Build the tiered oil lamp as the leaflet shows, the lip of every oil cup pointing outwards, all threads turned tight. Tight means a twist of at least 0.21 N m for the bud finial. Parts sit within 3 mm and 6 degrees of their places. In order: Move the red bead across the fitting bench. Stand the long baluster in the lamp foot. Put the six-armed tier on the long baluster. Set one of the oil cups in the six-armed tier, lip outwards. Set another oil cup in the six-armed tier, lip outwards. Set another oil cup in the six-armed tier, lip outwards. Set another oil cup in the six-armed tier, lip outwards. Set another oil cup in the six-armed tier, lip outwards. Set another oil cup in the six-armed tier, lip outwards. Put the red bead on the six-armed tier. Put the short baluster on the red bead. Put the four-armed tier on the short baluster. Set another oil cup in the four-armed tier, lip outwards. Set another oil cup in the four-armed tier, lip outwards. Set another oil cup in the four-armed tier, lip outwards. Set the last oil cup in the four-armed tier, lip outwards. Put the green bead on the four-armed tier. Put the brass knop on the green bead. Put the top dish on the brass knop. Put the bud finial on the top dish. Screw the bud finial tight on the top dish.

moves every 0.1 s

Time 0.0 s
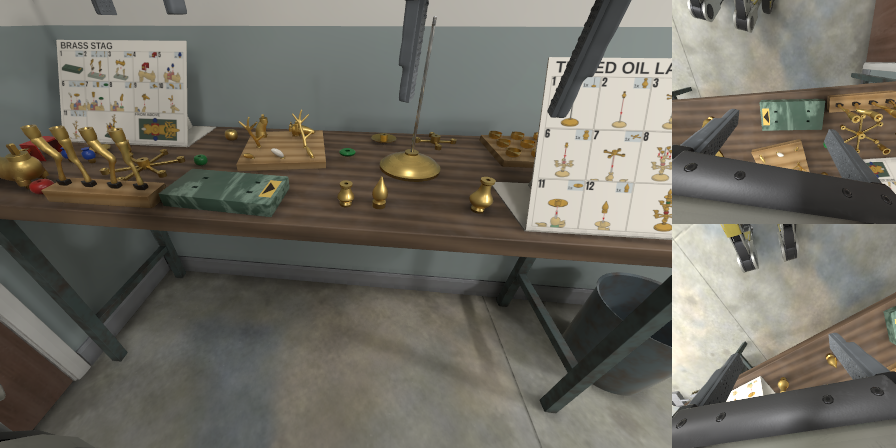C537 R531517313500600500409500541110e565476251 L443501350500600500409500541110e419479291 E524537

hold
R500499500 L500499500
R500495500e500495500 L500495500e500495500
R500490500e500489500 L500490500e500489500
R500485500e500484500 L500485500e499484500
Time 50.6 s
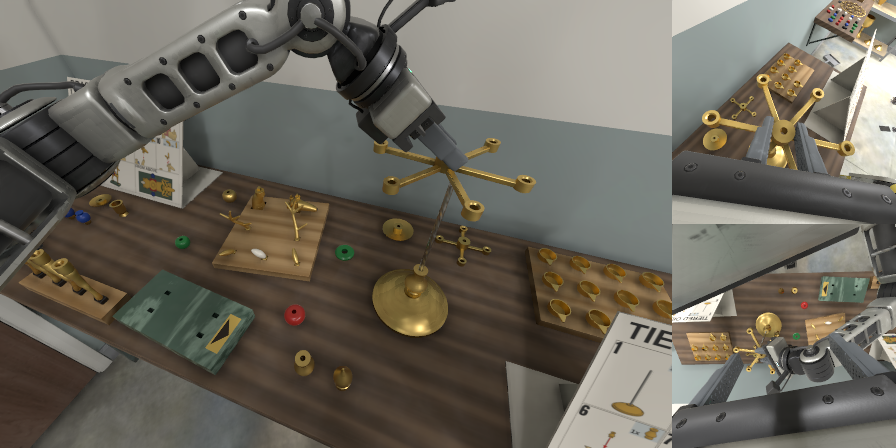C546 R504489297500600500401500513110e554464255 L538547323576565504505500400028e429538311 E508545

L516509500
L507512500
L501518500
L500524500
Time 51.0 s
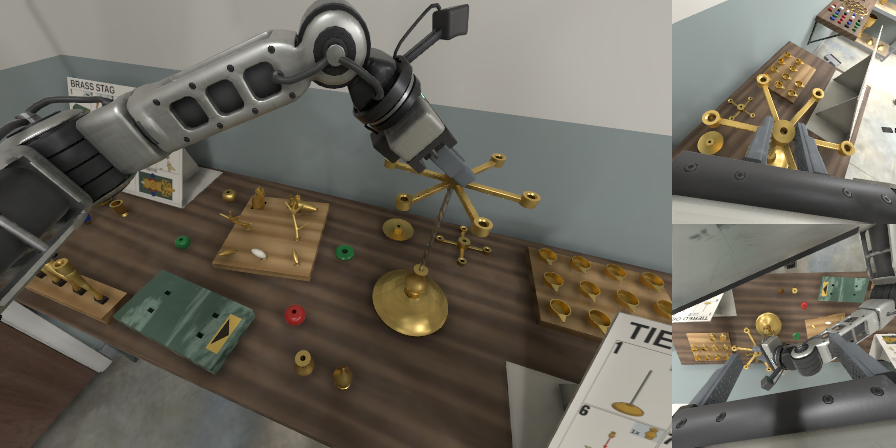C546 R504489297500600500401500513110e555464255 L541554324576565504506500400028e432541311 E508545

L500533500e495514497
L499541500
L499547500
L500549499
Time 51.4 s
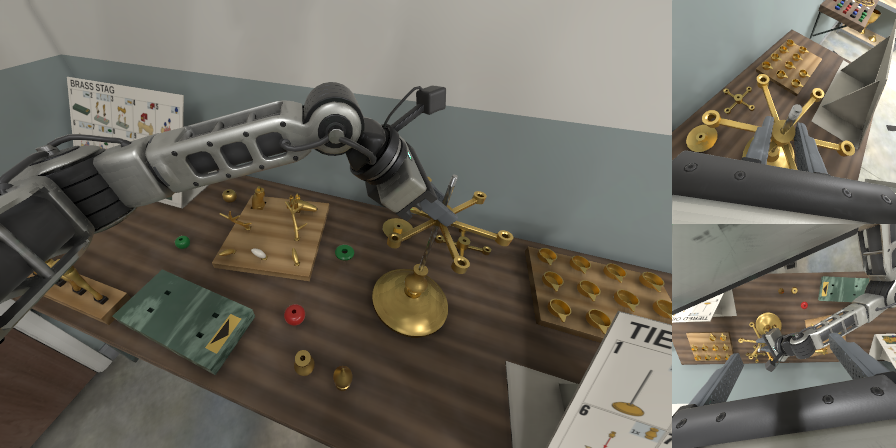C546 R504489297500600500401500513110e554464255 L541573324576565504505500400028e430549309 E508545

L500548499
L500548499
L499546500
L499540500
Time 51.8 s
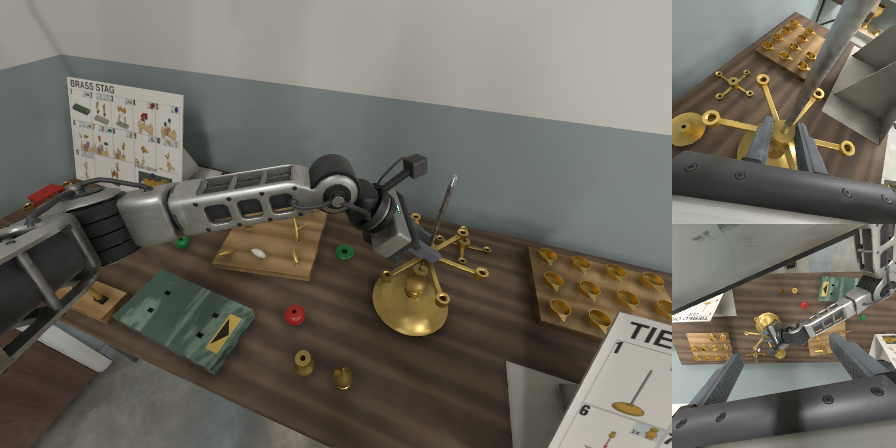C546 R504489297500600500401500513110e554464255 L541594324576565504505500400028e429560305 E508545

L500530499
L500520499
L500511500
hold
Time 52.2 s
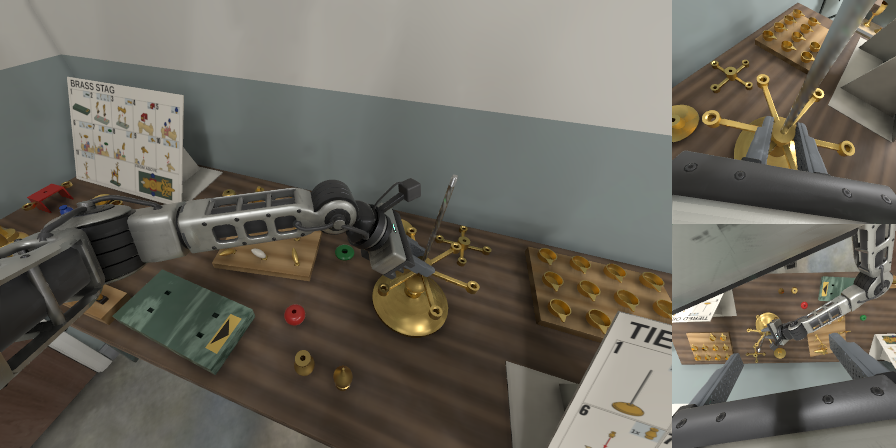C546 R504489297500600500401500513110e554464255 L541601324576565504506500400028e429565303 E508545

L499501499
hold
hold
L500502500500500501514
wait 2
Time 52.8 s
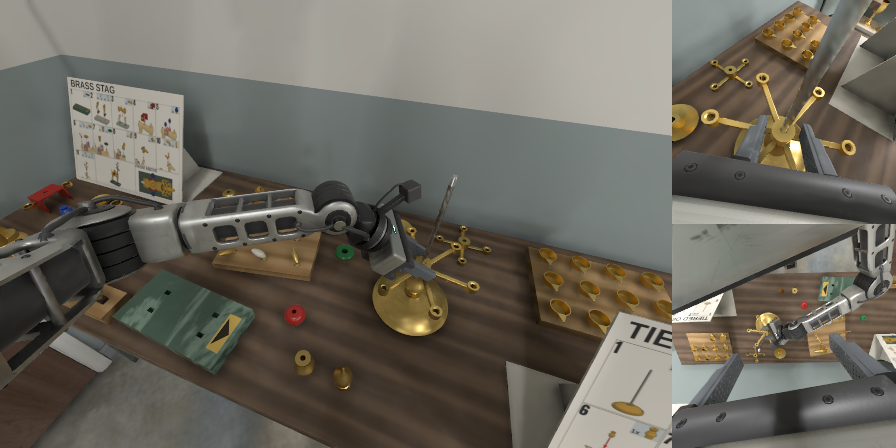C546 R504489297500600500401500513110e555464255 L541602324575565504505500400042e429565303 E508545

L500500500
L493494499
L480483499
L467477501
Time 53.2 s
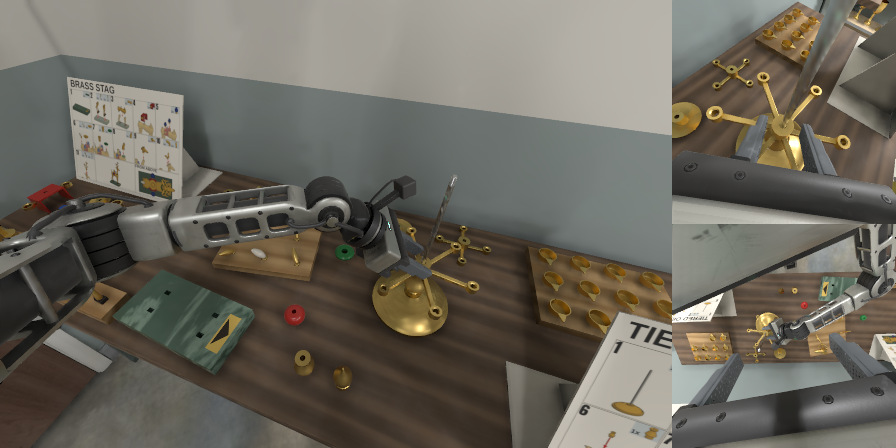C546 R504489297500600500401500513110e554464255 L537598323575565505506500400042e425563303 E508545

L458479504
L450484508
L442489512
L436492514
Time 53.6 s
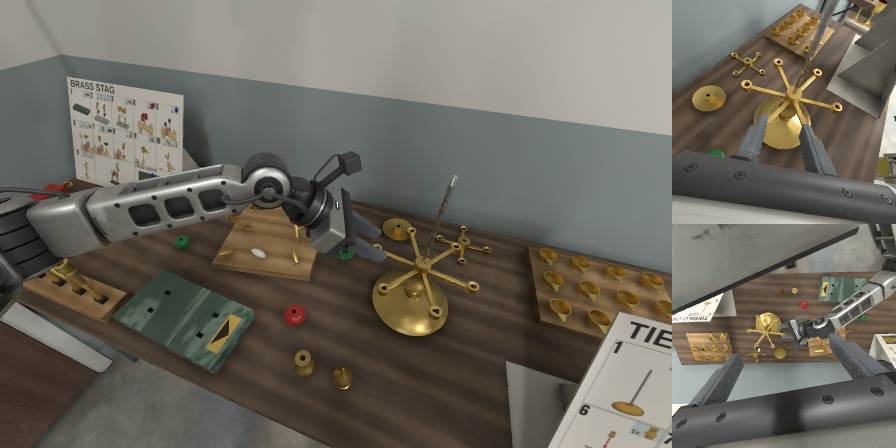C546 R504489297500600500401500513110e554464255 L515591326575566505506501400042e407557297 E508545

L435493514e456483472
L435495515
L435497516
L435503515
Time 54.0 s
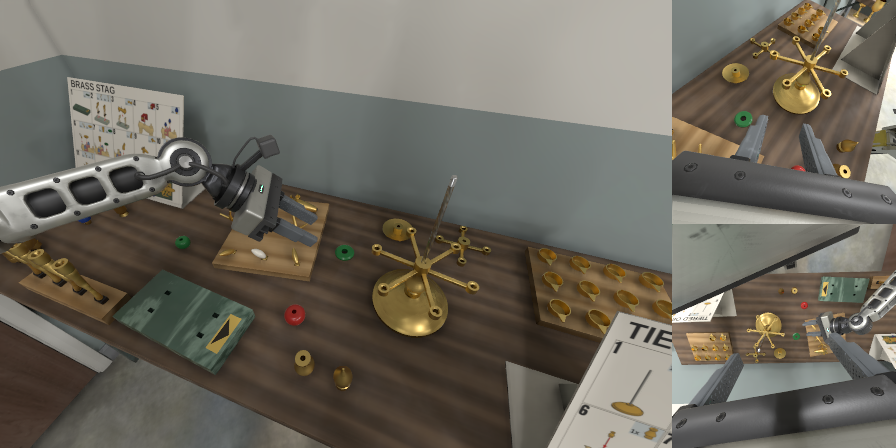C546 R504489297500600500401500513110e555464255 L487589333575565505506501400042e390551284 E508545

L436509514
L445515512
L459520510
L475517506
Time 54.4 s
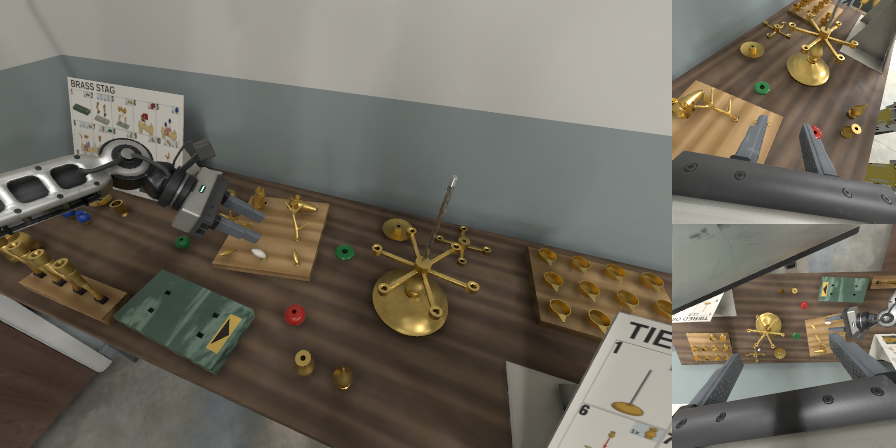C546 R504489297500600500401500513110e555464255 L463595338576565504506500400042e383550275 E508545

L490509503
hold
hold
hold
R500500501
